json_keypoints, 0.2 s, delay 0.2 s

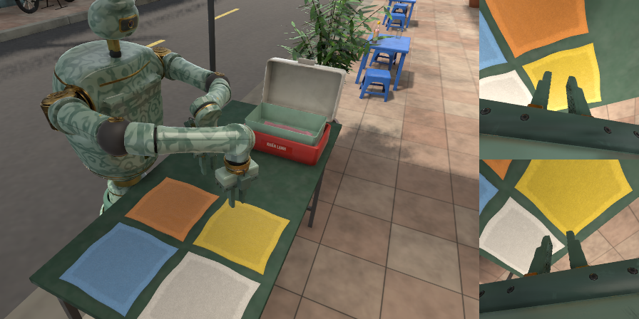R 631 -199 215, 0 1 -100, 54 84 1, 23. L 484 -102 214, 0 0 -100, 55 84 0, 24. Base. Camera 910 -820 854, -33 74 -59, 91 42 2
{"right": {"points": [630.2, -200.6, 335.4, 618.9, -217.5, 215.1, 642.4, -181.0, 215.7]}, "left": {"points": [483.7, -101.9, 333.7, 496.2, -83.1, 213.8, 471.9, -120.3, 213.7]}, "base": [0.0, 0.0, 0.000]}

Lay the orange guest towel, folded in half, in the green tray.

{"right": {"points": [626.1, -200.3, 334.3, 614.5, -217.1, 214.0, 638.6, -180.9, 214.5]}, "left": {"points": [481.4, -99.5, 332.5, 494.2, -81.1, 212.5, 469.3, -117.8, 212.4]}}
